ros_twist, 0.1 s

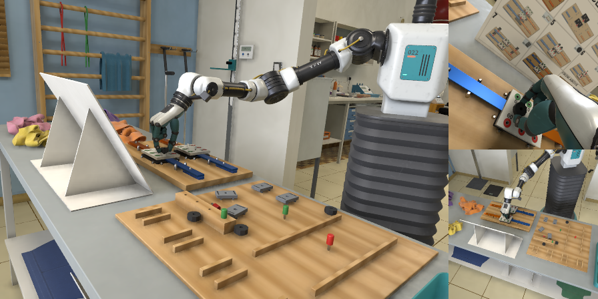R 455 -706 61, 0 0 -100, 87 -50 0, 10, tips 15 30 124, 16 65 125, 6 45 63, -10 42 56, -22 41 51. Base. Camera 1320 -193 315, -91 -33 -24, -36 93 7

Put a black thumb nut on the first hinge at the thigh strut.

twist: {linear: {x: 0.000, y: 0.000, z: 0.000}, angular: {x: 0.00, y: 0.00, z: 0.00}}
gripper: {position: 0.000}
thumb: {thumb_x: 0.003, thumb_y: -0.050, thumb_z: 0.011}
index: {index_x: -0.008, index_y: 0.054, index_z: 0.011}
middle: {middle_x: 0.000, middle_y: 0.000, middle_z: 0.011}
ring: {ring_x: -0.003, ring_y: 0.001, ring_z: 0.010}
little: {little_x: -0.007, little_y: 0.005, little_z: 0.010}
cmd_vel: {linear: {x: 0.000, y: 0.000}, angular: {z: 0.00}}
